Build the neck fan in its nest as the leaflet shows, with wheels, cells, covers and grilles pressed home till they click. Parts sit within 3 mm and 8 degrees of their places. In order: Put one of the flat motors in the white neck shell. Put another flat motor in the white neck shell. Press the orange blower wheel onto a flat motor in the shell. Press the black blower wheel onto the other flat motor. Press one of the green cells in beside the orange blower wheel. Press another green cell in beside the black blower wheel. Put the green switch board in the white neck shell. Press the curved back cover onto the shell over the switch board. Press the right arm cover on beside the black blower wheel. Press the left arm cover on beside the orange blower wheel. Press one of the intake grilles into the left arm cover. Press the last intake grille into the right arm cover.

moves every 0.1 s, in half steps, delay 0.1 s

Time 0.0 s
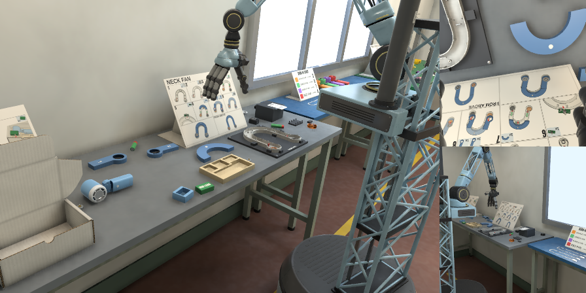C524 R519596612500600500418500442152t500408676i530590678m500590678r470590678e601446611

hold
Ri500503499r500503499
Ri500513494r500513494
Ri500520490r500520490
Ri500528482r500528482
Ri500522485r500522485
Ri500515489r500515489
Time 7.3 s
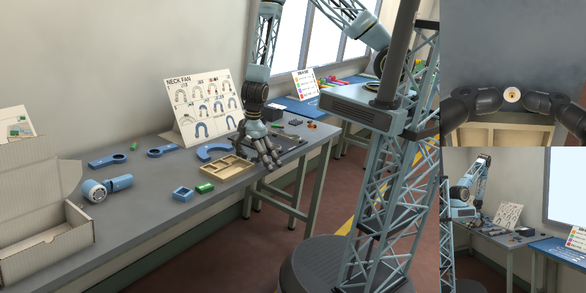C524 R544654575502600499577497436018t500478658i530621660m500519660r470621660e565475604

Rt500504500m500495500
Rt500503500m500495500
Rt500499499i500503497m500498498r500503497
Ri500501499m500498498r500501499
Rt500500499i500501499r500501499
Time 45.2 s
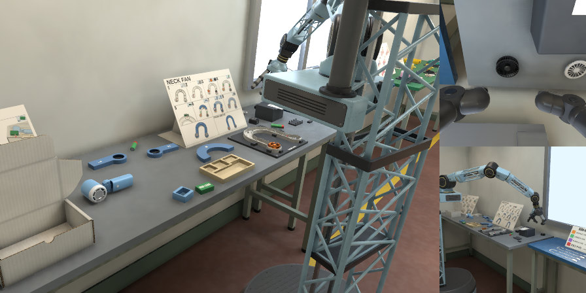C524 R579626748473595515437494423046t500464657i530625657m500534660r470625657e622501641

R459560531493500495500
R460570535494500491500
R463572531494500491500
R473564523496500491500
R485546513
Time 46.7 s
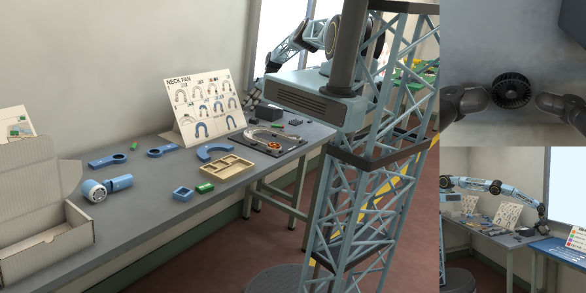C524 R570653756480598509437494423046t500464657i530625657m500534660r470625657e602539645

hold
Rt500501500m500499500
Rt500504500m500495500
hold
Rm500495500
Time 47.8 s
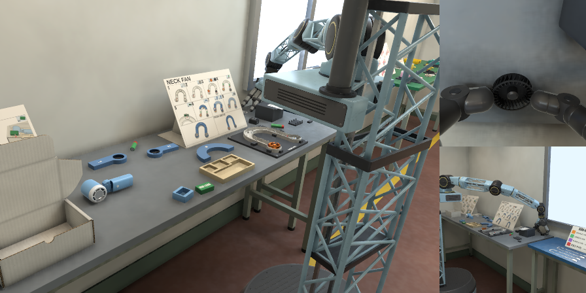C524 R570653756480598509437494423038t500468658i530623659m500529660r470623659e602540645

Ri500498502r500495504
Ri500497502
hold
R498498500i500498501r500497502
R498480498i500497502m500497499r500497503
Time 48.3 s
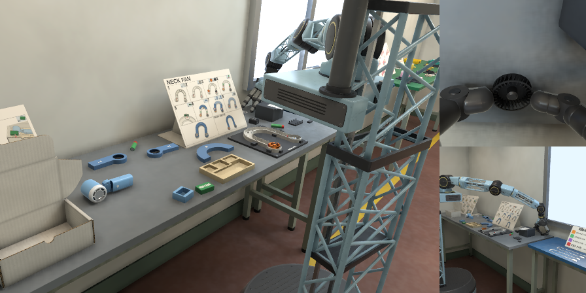C524 R570653756480598509437494423038t500468658i530616664m500529660r470617663e602540645

R499456494t500502499i500496503r500496503
R499428484i500495503r500496503
R496414469i500496503r500499500e549386498
R499416455r500499501e561382490
R504432438m500496499r500498501e561384482
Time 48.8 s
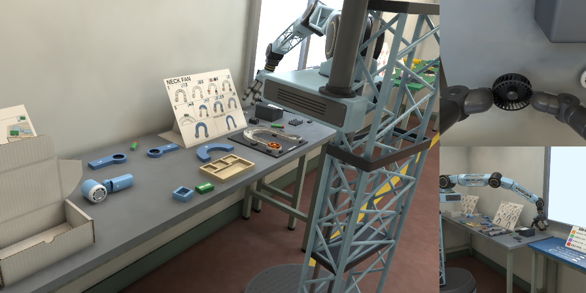C524 R570637750480598509437495423038t500468658i530612667m500529660r470613666e611515645

R511448423
R518466408498502502500
R527480397
R531492386
R533498376
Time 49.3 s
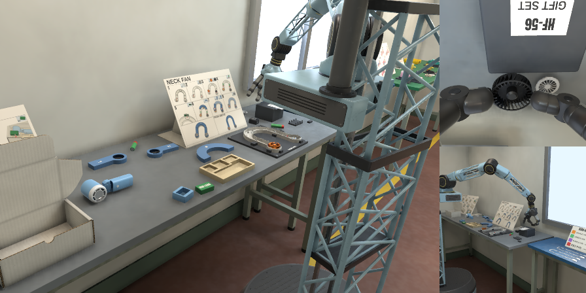C524 R575628726480598510436495424038t500468658i530611668m500529660r470610668e623487637

R534502370
R534504370
R534508372
R534510372498502500500
R534510372
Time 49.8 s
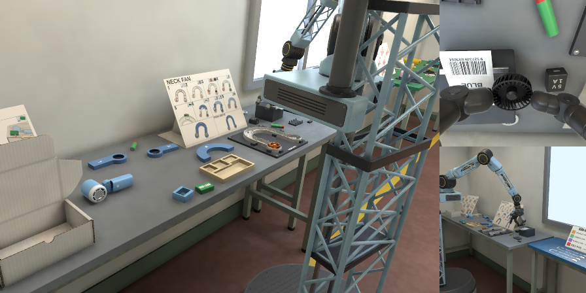C524 R584630692480598510435495424037t500468658i530611668m500529660r470610668e631468627

R532512370
R532516372
R532518372
R530518371498500502500
R530520371
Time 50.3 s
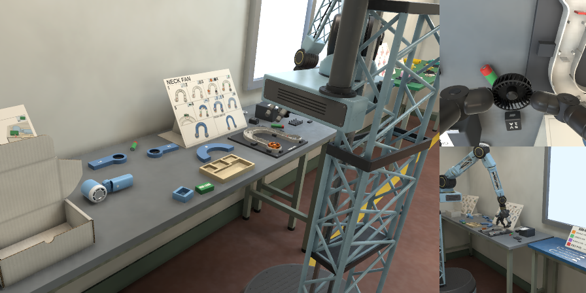C524 R593634659480597510435495424037t500468658i530611668m500529660r470610668e632458620

R531524378
R527530387498502500500
R519530414
R513530444e491520516
R507520473
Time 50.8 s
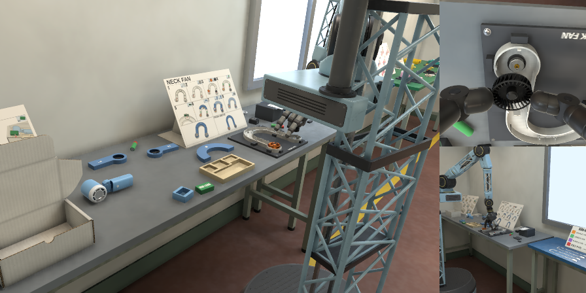C524 R599641634480597510434494425037t500468658i530611668m500529660r470610668e628459622

R502508490
hold
hold
R500518502
R500534502t500504499m500493498r500501500
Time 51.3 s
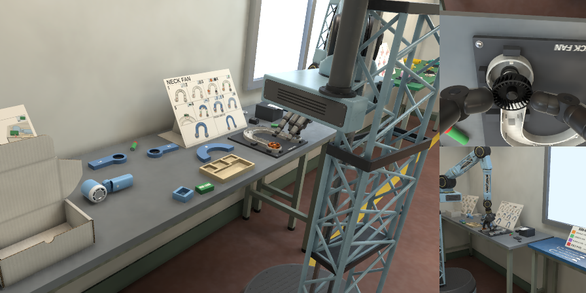C524 R599643633480598510434494425037t500468658i530611668m500529660r470610668e628461623

R500532500t500507497i500497502m500488495r500498502
R500518500t500510496i500493504m500485493r500493504
R500510498i500492505r500494504
R498514498i500492505m500484493r500494503
R498516498i500492504r500494503
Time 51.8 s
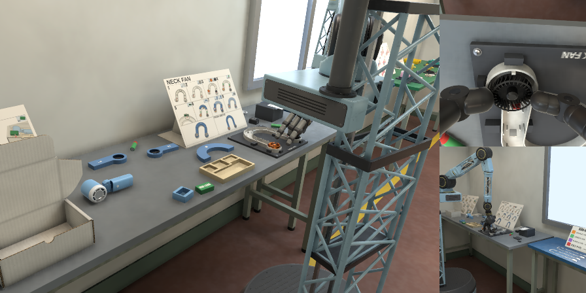C524 R599648633480598510434494425037t500468657i530604672m500529659r470605672e627465626

R498518498m500484494
R498518500i500496502r500494503
R498514500t500508498i500498501m500488496r500496502
R498506500t500502500i500501500m500495500r500501500
R500498498t500499501i500502499m500500501r500503498
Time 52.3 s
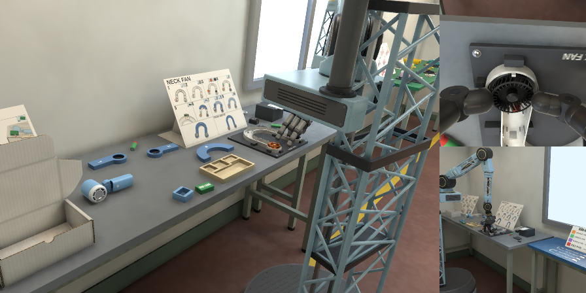C524 R599648633480598510434494425038t500468656i530597675m500529659r470598675e626466626

R500494500t500499500
R498494500t500498500m500501500
R498496500t500497500i500505497m500503500r500505497
Rt500497501i500515491m500504501r500513493
Ri500516490r500515491
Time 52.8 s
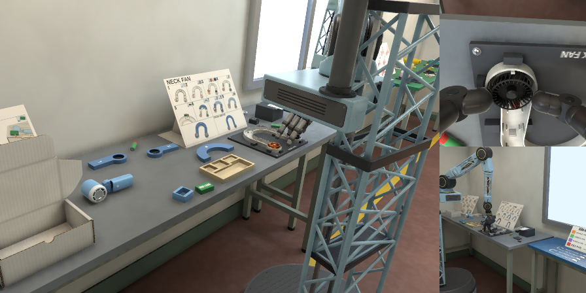C524 R599647633480598510434494425042t500466657i530604672m500531659r470605671e626465626

Rt500498501i500516489r500515490
R500498500t500504501i500514489m500498500r500513489
R498488508500498500500t500508501m500494500
R496476520498490500500t500510500m500491500
R492476549494470501500t500505500m500490500
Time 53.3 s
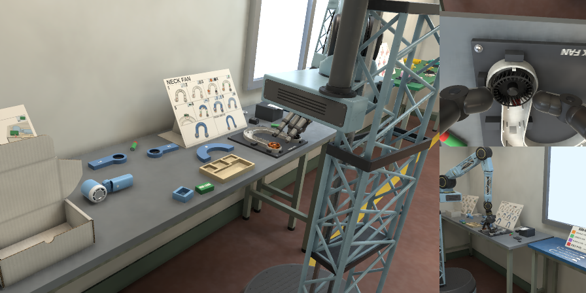C524 R599645635480598509436494423034t500470658i530624657m500528660r470623657e628463624

R488482579490452500500t500503500m500495500
R489490598488440500500m500495500e597544493
R487494604488436498500t500502500
R482498602486436497500t500503500m500498500
R480504610487432495500t500500499
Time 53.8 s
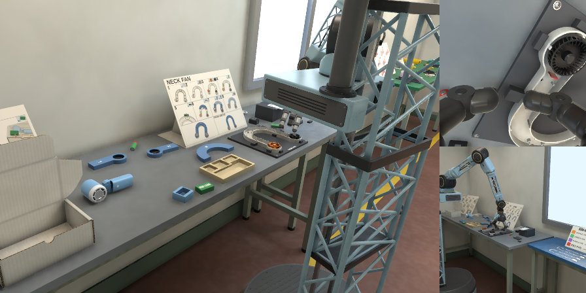C524 R595642658483598488482485403023t500474658i530625657m500521660r470624657e647474624

R479510616487428493500t500502498i500498502m500495498r500499501
R481516596491440492500t500502500i500501500m500499500r500501500
R485522564495462493500t500502499i500499501m500497499r500500501
R494516531499482496500t500502501i500500499m500502501
R498508512500494498500r500499501
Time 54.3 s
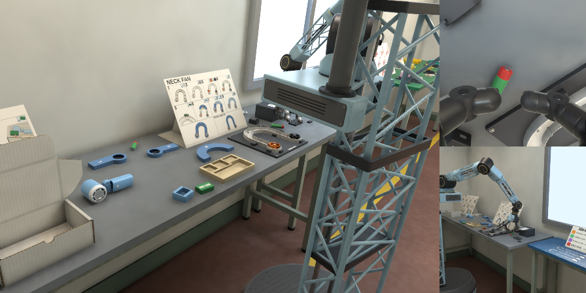C524 R592645678494597476524478405017t500478657i530623659m500518659r470625657e643491633

Ri500503497
Ri500503497
R492506500t500498500i500503497m500501500
R497506493496498499500i500503497
R503508484497500504500i500503497
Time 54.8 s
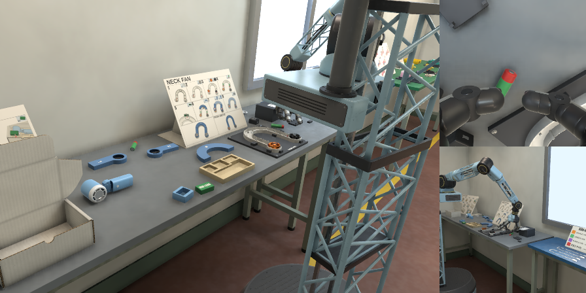C524 R592645678494597478524480405018t500478658i530619662m500520660r470625657e643491633

R505518485497500505500t500498500i500503497
R503524495497500505500
R499528504497500504500i500507494
R498526508t500501500
R496524507i500507494
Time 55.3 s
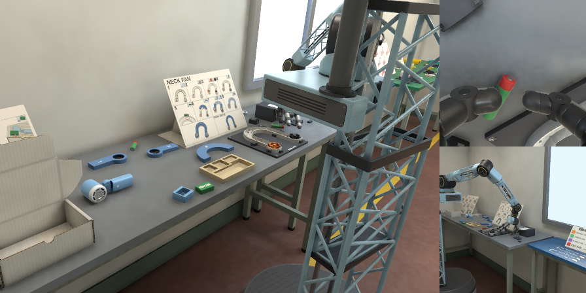C524 R592651677490597476525479405020t500477658i530622660m500520660r470625657e646497633

R495522505
R495514503
hold
hold
Rt500503500m500497500
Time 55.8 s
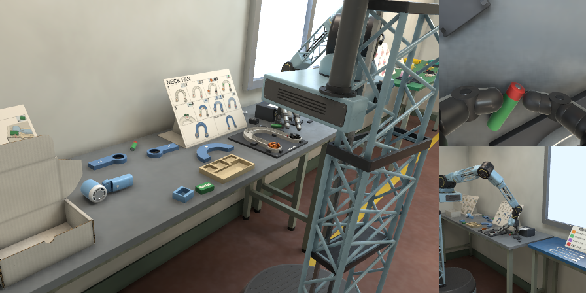C524 R592654678490597476525479405019t500478658i530625657m500520660r470625657e645499634

R500500500t500505500m500495500
Rt500500499m500499500
Rt500500499i500498502m500498498r500498502
Ri500496504r500496504
Rt500502500i500494505m500497499r500494505
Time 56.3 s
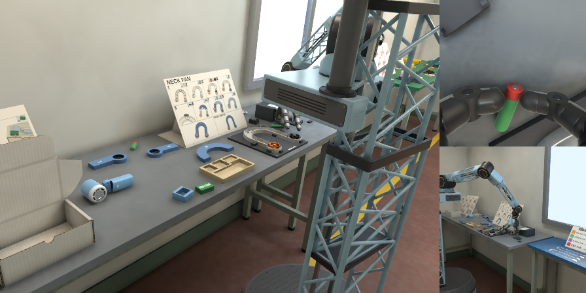C524 R592654678490597476525479405015t500479657i530623658m500517659r470623658e645499634

Ri500495504
Ri500496503r500496503
Ri500495504r500495504
R503500496i500495504r500495504
R511500488500502498500t500502499i500495503m500498499r500495503
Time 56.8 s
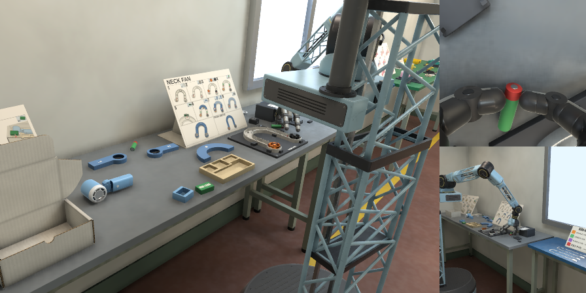C524 R592654678490597476525479405013t500480658i530615665m500516659r470615665e645499634

R520500480498506498500i500498501r500498501
R529498477499506496500i500499501r500499501
R535498478499506496500i500498501m500498500r500498501
R538500485499506496500
R537500489499506496500i500499500r500499500
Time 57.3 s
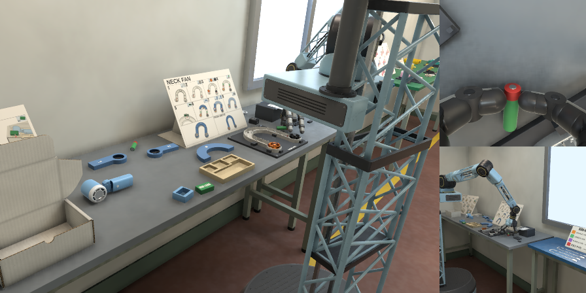C524 R599654673492597476519478404011t500481657i530611668m500516659r470611668e648496632

R533500496499506496500t500502500i500499500r500499500
R525500499t500501500i500500501r500500501
R515500499500502498500t500501500i500500501m500499500r500499501
Rt500499500m500501500
Ri500499500r500499500
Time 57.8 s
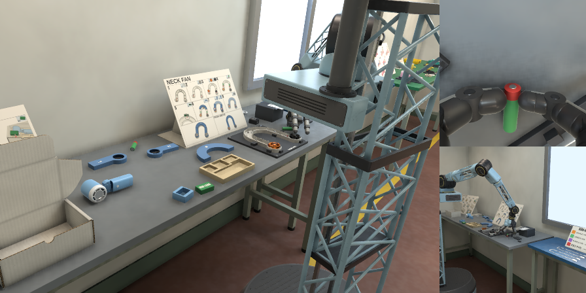C524 R605654672493597476516478404011t500481658i530611668m500516660r470610669e650494631

Rt500498500i500500499m500502500
Rt500498500i500500499m500502500
Rt500497500m500503500
Ri500506496m500503500r500507495
Ri500510493r500510493
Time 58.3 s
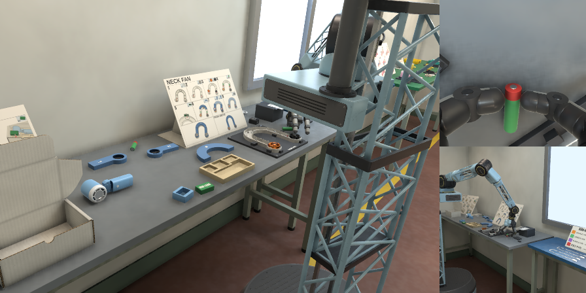C524 R605654672493597476516478404017t500479658i530611667m500519660r470611667e650494631

Ri500510493r500511492
R498494502500502498500t500499500i500508493r500508493
R489476502501506494500i500505495r500505495
R481462502502510490500i500504497r500504497
R473458501501512486500
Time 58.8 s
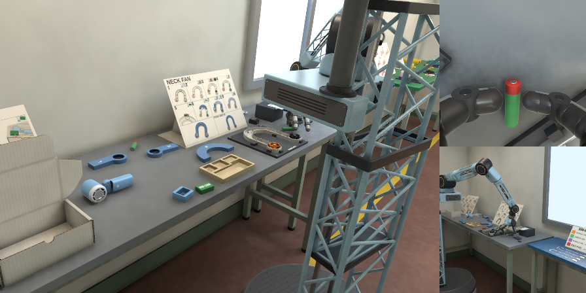C524 R603649673496597478511478403019t500478657i530624658m500520660r470624657e646490631

R473468501501510486500
R484484501500506492500
hold
hold
Ri500501499
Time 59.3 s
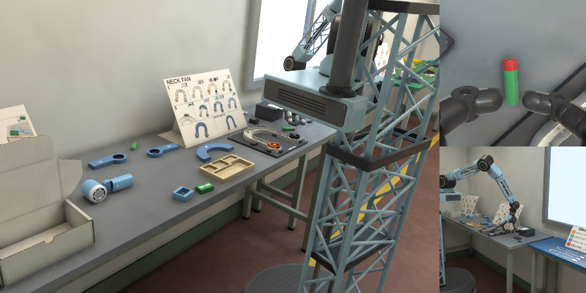C524 R600645673501597478505478403019t500478658i530624658m500520660r470625657e639485632

R498506498500496500500
R498524491500484500500
R498538489500478500500
R497540493500484500500
R500528498
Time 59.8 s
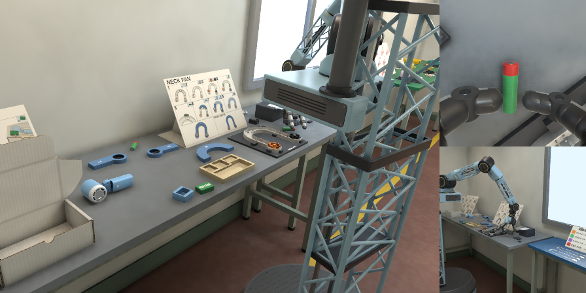C524 R599652671503597478516477404019t500477658i530623658m500520660r470624657e638489634

R500516500
hold
hold
R500498498t500503500m500497500
Rt500505500m500495500
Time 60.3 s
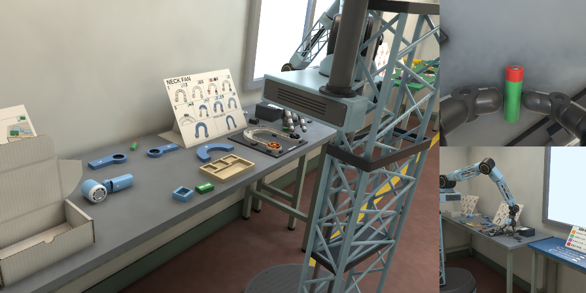C524 R599654671503597478516478404019t500478658i530623658m500520660r470624657e637491635

hold
Rt500504500m500495500
Rt500503500m500495500
Rt500499500i500501499m500498499
Rt500500499i500498501m500497498r500497502
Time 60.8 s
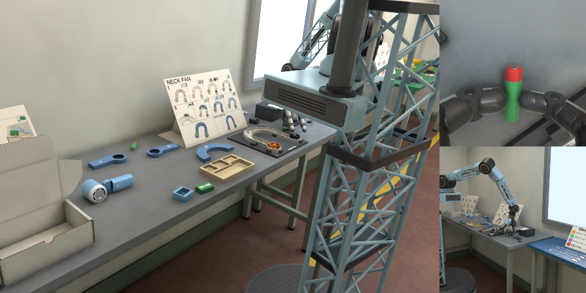C524 R599653671503597478516478404010t500482658i530623658m500515661r470624657e637491635

Ri500496503r500495504
Rt500503499i500496503m500497499r500495504
Ri500499501r500498501
Rr500501499
Rt500502499
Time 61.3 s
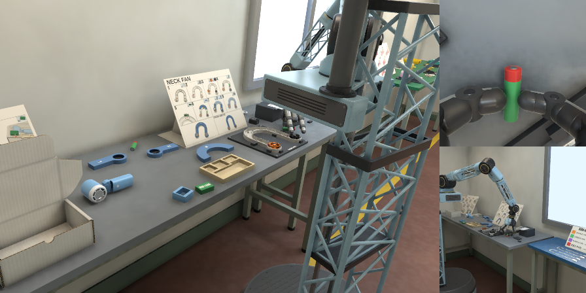C524 R599654671503597478516478404010t500481658i530615665m500515660r470613667e637491635

Ri500501499m500496498
R498492500t500502499m500495498r500503497
R497474495500504500500i500499501r500502498
R487452481502510498500i500497502
R469440453506524499500t500503498i500496503r500503498
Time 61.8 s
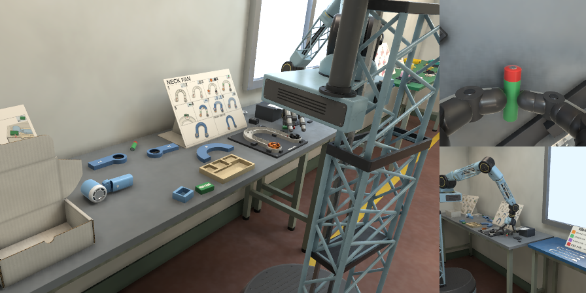C524 R598649670503598478513478403010t500481658i530616665m500514660r470610669e637486633

R447440426510536500500i500497502
R433452405510544500500i500497502
R428468400510546500500
R433482407508542500500i500497502
R439488416508536500500
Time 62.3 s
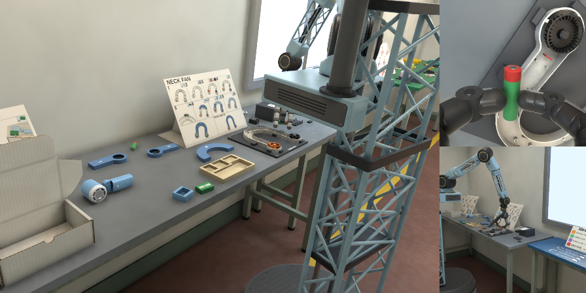C524 R583638648497599488476488404010t500482658i530611668m500515660r470614666e619463626

R449492427507530497500e399460484
R455498438505526497500e401472486
R462500445504522499500
R463502450504522499500
R465502450503522496500
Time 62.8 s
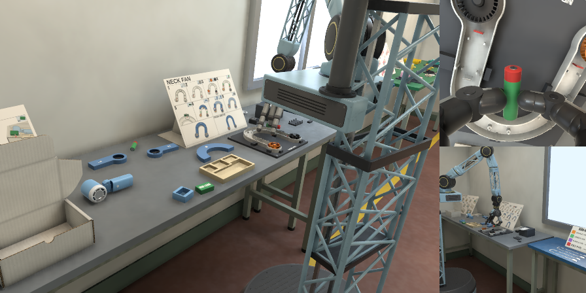C524 R572638632496600495454494412010t500481658i530610669m500515661r470614666e592455622

R463506450503520496500
R465510452503520496500
R467510453505520495500
R468512455505520495500
R471520460505516497500
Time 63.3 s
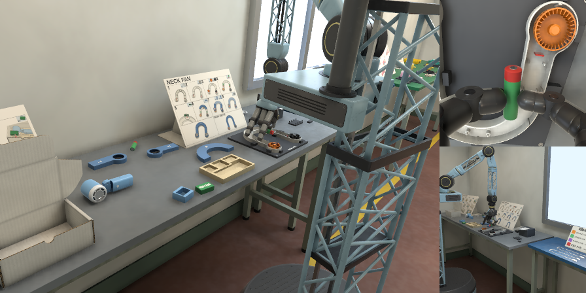C524 R563640619499600499437499422010t500481658i530610669m500515661r470614666e564455615

R478526469502510498500e433526491
R489518484e466518497
Re488508500
hold
R500500500500500500500
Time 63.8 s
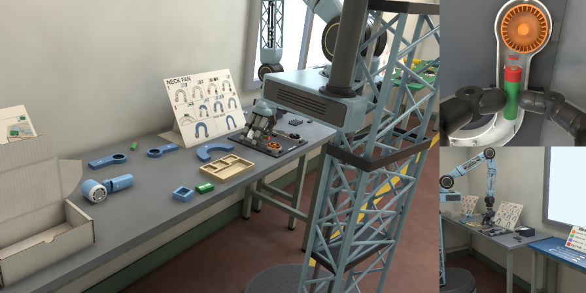C524 R560644615500600500434500425010t500481658i530610669m500515661r470614666e554459613

R500504500
R500516498505500505500e492518509
R502528498508500510500t500502499i500499500m500496498e487534516
R502524498507500507500t500501500m500499500e487528512
Rt500499500i500501500m500501500
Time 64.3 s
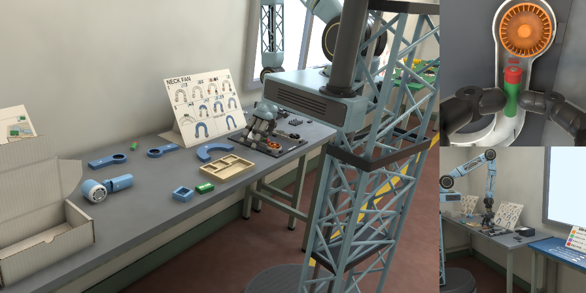C524 R560648615496600503434500425010t500481658i530608669m500515661r470614666e552464616

R500494500500500500500
R500490500498500498500t500503500i500515489m500499499r500507494
R500488500497500495500t500502499m500496498r500510491
R500488500495500495500t500503499i500508493m500495498r500506495
R500492500495500495500t500502500i500506494m500498500r500508493
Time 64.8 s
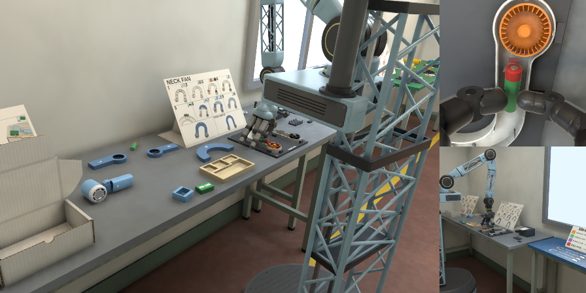C524 R560646615498600502434500425006t500483657i530620661m500512659r470618663e553461614

Rt500501500i500504496m500499500
R498508500498500498500t500502499i500502498m500498499r500503498
R498514500t500502500i500506495m500500501r500504496
R500516500t500501500i500505496m500498500r500503497
R502514500t500499501i500507494m500501501r500503497
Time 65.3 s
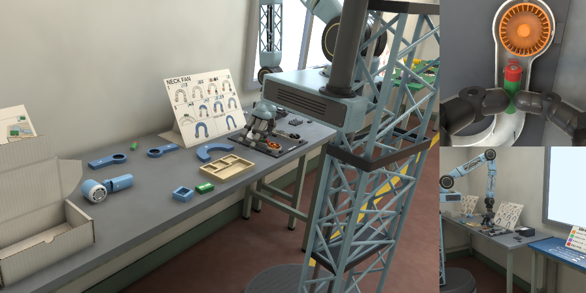C524 R560647615500600500434500425003t500485657i530621660m500511659r470623659e552463615

R500516500t500501500i500502498m500498500r500499500
R500520500i500497503m500497500r500493506
Ri500493506r500492506
R500510500i500495504m500498500r500496503
R500498500t500500501i500501499m500499500r500502498
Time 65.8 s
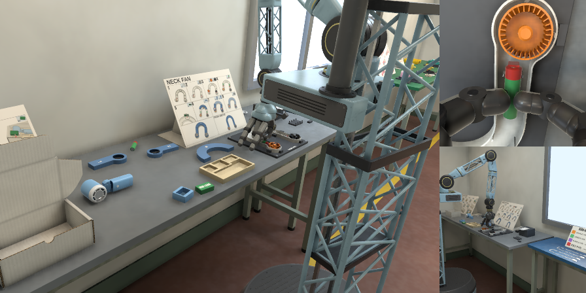C524 R560649615500600500434500425002t500485656i530619662m500511658r470616663e551465616

R500490500t500500499i500505496m500500499r500506495
R500486500t500499500m500502500
R500488500t500497500i500503497m500505501r500504497
R500494500t500497501i500502498m500505502r500503498
hold
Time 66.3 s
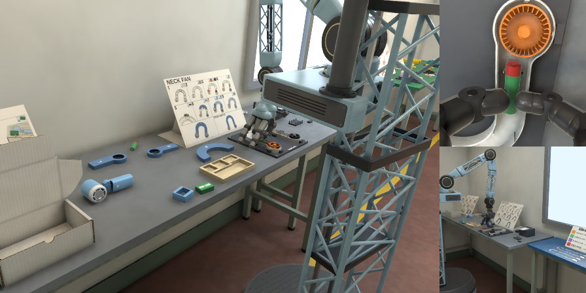C524 R560647615500600500434500425007t500483656i530623658m500514659r470624658e553462615

Rt500498501
Rt500499501m500501501
R498496500t500498501m500502501
R494480499t500495501m500505501
R483462495m500505500
R453452482500502502500
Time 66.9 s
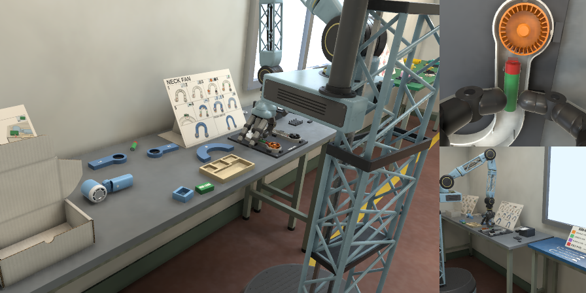C524 R559644615500600500434500425014t500480658i530624657m500518660r470624657e554458612

R419454467500504502500
R395462455499506504500
R387470445499506504500
R385476442497506505500
R383482444497506505500
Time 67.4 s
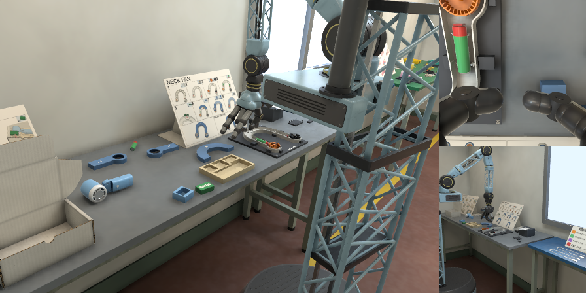C524 R536634604497600500431498428019t500478658i530624657m500520660r470624657e542449597

R380486447499506506500
R377490451499506506500
R374492455499506506500
R375494463499506506500
R371496470499506506500
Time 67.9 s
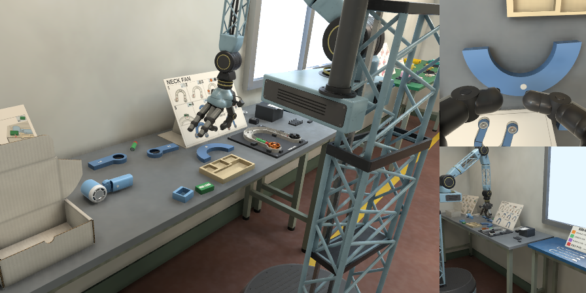C524 R505631591493600499427494432020t500478658i530624657m500520660r470624657e528448583

R370498478501506506500
R370500486501506506500
R369502492501506506500
R367504500499506506500e454534476
R369508504499506506500
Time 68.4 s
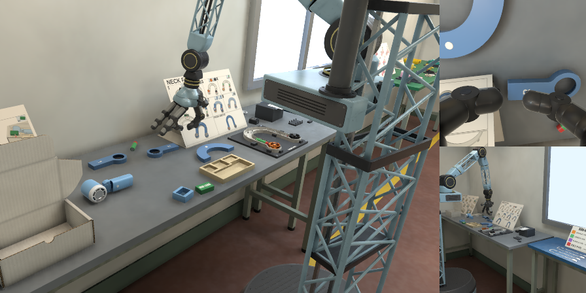C524 R471631586489599500423491437020t500478658i530624657m500520660r470624657e516455574

R368510508500506508500
R372514509500506508500
R376520506501506506500
R389526502501506506500
R419530498
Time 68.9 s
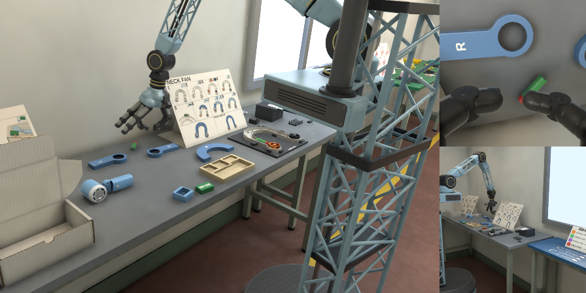C524 R437635587485599500420487441020t500478658i530624657m500520660r470624657e503468569

R453530499
R482518500
R496506501
hold
R502500500
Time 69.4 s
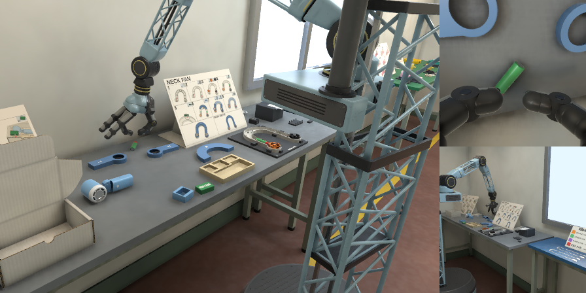C524 R428640586483599500420486442020t500478658i530624657m500521660r470624657e500474568

R500504502t500499500m500501500
R494516511499500494500t500497500m500503500
R487530522496502489500
R485548522493502484500
R491558516493502484500
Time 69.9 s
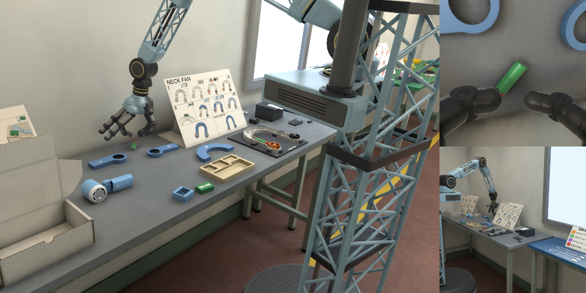C524 R426644589488599499419489443024t500475658i530624657m500523660r470624657e497482570

R495550507496500489500t500499500
R498534502
R500516500
hold
hold
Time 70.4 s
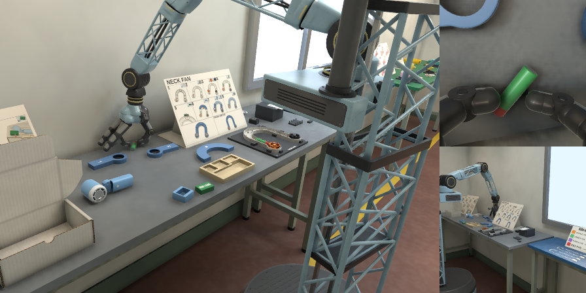C524 R425654590495600496418493443025t500475658i530624657m500523660r470624657e494491572

Rt500502500m500498500
Rt500505500m500495500
hold
Rt500499500m500499500
Rt500500499i500498502m500498498r500498502
